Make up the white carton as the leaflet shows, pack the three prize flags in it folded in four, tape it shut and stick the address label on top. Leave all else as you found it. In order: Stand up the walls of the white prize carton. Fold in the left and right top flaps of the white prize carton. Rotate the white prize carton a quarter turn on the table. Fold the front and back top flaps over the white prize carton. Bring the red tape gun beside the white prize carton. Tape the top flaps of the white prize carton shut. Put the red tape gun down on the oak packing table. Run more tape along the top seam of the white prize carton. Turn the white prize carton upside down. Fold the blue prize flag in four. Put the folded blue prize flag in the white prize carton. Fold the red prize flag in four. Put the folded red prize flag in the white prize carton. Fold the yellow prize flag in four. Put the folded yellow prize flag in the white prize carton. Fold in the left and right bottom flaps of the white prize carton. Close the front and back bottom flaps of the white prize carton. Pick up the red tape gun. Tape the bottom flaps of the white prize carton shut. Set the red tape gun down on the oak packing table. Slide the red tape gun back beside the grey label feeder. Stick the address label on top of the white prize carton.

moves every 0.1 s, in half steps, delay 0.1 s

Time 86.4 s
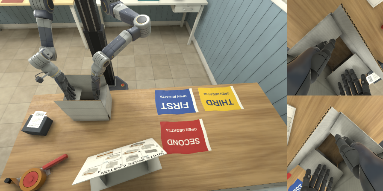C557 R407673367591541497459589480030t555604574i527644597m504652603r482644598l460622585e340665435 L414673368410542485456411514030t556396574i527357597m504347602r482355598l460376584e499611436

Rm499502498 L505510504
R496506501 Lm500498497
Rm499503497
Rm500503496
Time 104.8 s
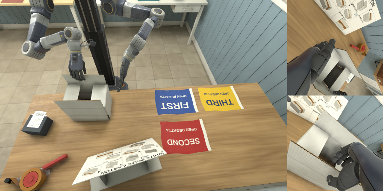C557 R410669391500600500504500400036t515523624i521572626m504574625r488574622l473575609e335645419 L455646373407514467470418549030t556396574i527357597m504347602r483355598l460376584e521620478

R497504502
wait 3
Rt500501500i500498500m500498500r500498500l500498500
Rt500504500i500494500m500495500r500495500l500495500
Rm500495500r500495500l500495500
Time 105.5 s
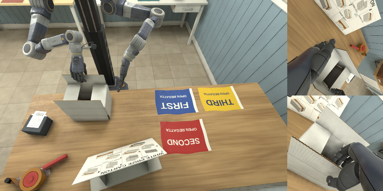C557 R410672391500600500504500400036t515522624i521572626m504572625r488573622l473575609e335647420 L455646373407514467470418549030t556396574i527357597m504347602r483355598l460376584e521620478

Rt500504500i500494500m500495500r500495500l500495500
Rt500504500i500494500m500495500r500495500l500495500
Rt500504500i500494500m500495500r500495500l500495500
Rt500504500i500494500m500495500r500495500l500495500
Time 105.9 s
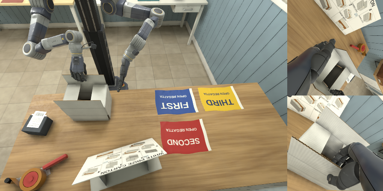C557 R410672391500600500504500400024t515526624i521564626m504566625r488566622l472568609e335647420 L455646373407514467470418549030t556396574i527357597m504347602r483355598l460376584e521620478

Rt500504500i500494500m500495500r500495500l500495500
Rt500504500i500494500m500495500r500495500l500495500
Rt500505500i500494500m500495500r500495500l500495500
Rt500505500i500494500m500495500r500494500l500495500
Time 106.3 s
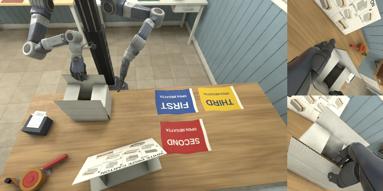C557 R410672391500600500504500400012t515531624i521557626m504559625r488560622l472562609e335647420 L455646373407514467470418549030t556396574i527357597m504347602r483355598l460376584e521620478

Rt500505500m500495500r500494500l500495500
Rt500505500i500499499m500495500r500495500l500495500
Rt500505500m500496500
Rt500506498i500493498m500499499r500494500l501494500
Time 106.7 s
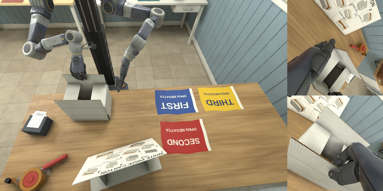C557 R410672391500600500504500400002t515536625i521553626m504553626r487553622l472555609e335647420 L455646373407514467470418549030t556396574i527357597m504347602r483355598l460376584e521620478

Rt501513495i499488497m500498498r500497499
Rt502520491i498485494m501495496r501495498
Rt502522491i498487495r501495498
Rt502522491i499486494m500496498r501497498
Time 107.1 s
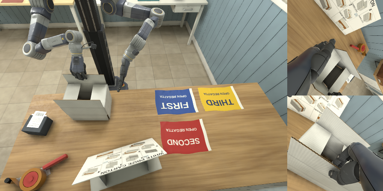C557 R410672391500600500504500400000t515537624i521551626m504551624r487550622l472550609e335647420 L455646373407514467470418549030t556396574i527357597m504347602r483355598l460376584e521620478

Rm500497499r501497498
hold
Rr500498499l500499500
R496500501500496500500
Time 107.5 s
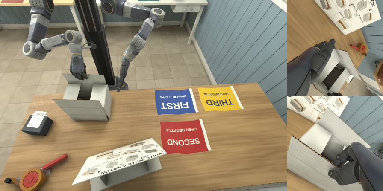C557 R410672391500600500504500400000t516537624i524550626m504551624r488550622l473550609e335647420 L455646373407514467470418549030t556396574i527357597m504347602r483355598l460376584e521620478

R490498500500490500500
R486498498500484500500
R483500498500480500500
R482498496500480500500
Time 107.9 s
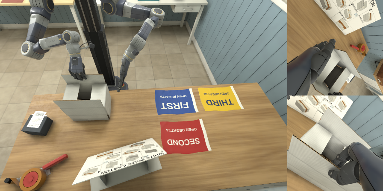C557 R408672390500600500513500401000t516537624i524550626m504551624r487550621l473549609e332647421 L455646373407514467470418549030t556396574i527357597m504347602r483355598l460376584e521620478

R481498495500478500500e463496508
R481500492500476500500e459496509
R481498492500474500500
R478498491500472500500
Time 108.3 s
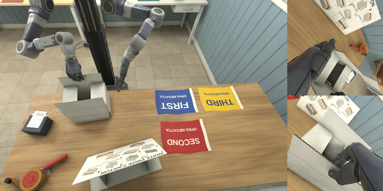C557 R404672388500600500532500405000t517537624i524551626m504551624r487549621l473549609e322647423 L455646373407514467470418549030t556396574i527357597m504347602r483355598l460376584e521620478

R479498489499472498500
R477498487500472497500
R479498486502470499500
R479498483500470500500
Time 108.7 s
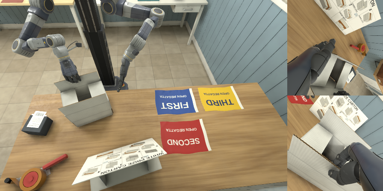C557 R400672385500600500550500413000t517537624i524551626m504551624r487549621l473549609e316647426 L455646373407514467470418549030t556396574i527357597m504347602r483355598l460376584e521620478

R478498481500468500500e472486506
R480498480500468500500i496485494r501498499
R481498479500468500500
R481498479500468500500t500522491i494484493m500498500
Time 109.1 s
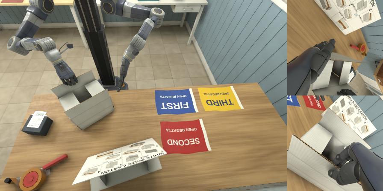C557 R396671381500600500569500428000t518537624i526550626m504551624r488549621l473549609e309645428 L455646373407514467470418549030t556396574i527357597m504347602r483355598l460376584e521620478

R483498478500468500500
R485498477500468500500
R486498475499468498500
R488498474499468498500
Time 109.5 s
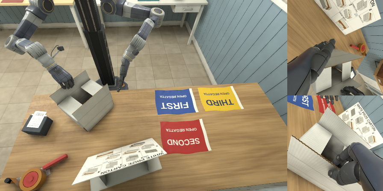C557 R393671375500600500585500447000t517537625i524550625m504550625r488549621l473549609e308643428 L455646373407514467470418549030t556396574i527357597m504347602r483355598l460376584e521620478

R491498474500470500500
R492498476500470500500e514480482
R492498476500470500500
R492498476500472500500
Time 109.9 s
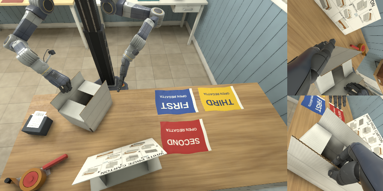C557 R391671369500600500595500469000t517537625i524549625m504550625r488549621l473549609e309640425 L455646373407514467470418549030t556396574i527357597m504347602r483355598l460376584e521620478

R496498478500474500500
R497498477499474498500
R497498480499476498500
R497498482500478500500
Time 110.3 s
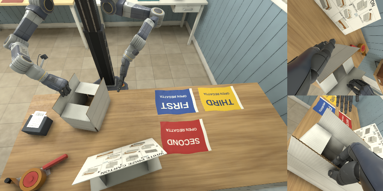C557 R390671363501600500599499489000t517537625i524549625m504550625r488549621l473549609e315637421 L455646373407514467470418549030t556396574i527357597m504347602r483355598l460376584e521620478

R498498481498480501500
R499498483498482501500
R499498488500484500500
R500498493500490500500
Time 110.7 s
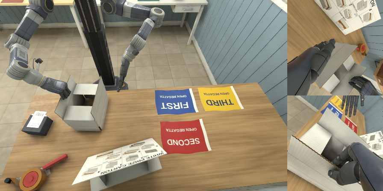C557 R390671358500600500600500503000t517537625i524549625m504550625r488549621l473549609e320633417 L455646373407514467470418549030t556396574i527357597m504347602r483355598l460376584e521620478

R499498498
hold
hold
hold
R497500502t499521492r500499500
